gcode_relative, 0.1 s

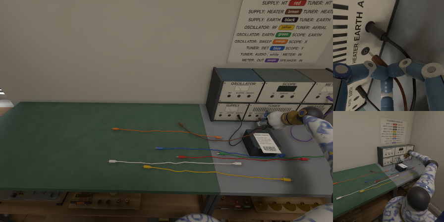R 643 -362 48, 64 15 -75, -76 21 -61, 0, tips 0 -8 131, 8 2 135, -8 2 135. Base. Head 1 39. Camera 26 153 621, 78 2 -63, 2 -100 0

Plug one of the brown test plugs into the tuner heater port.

G91 G1 X0.5 Y0.0 Z0.3 A0.1 B-0.2 C0.4 S12.4
